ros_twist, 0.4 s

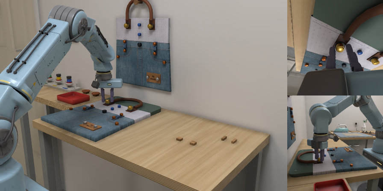R 639 230 42, 0 0 -100, 63 -78 0, 26. Camera -172 -667 393, 74 62 -27, 64 -77 -1

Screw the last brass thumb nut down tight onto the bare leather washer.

twist: {linear: {x: -0.009, y: -0.023, z: 0.000}, angular: {x: 0.00, y: -0.01, z: 2.06}}
gripper: {position: 0.026}
